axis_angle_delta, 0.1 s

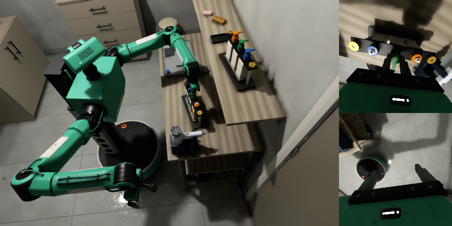R 402 -565 331, 0 0 -100, 0 -100 0, 110. L 594 80 197, 0 -1 -100, 36 -93 1, 24. Base. Camera 650 -773 1250, -15 55 -82, 99 11 -10

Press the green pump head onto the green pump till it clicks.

right position: 0.1 0.0 0.0; rotation: -0.93 0.37 0.06 0.1
left position: -0.1 0.0 -1.7; rotation: 0.28 0.95 -0.16 0.6; gripper: 1.6
base: 0.0 0.0 0.0
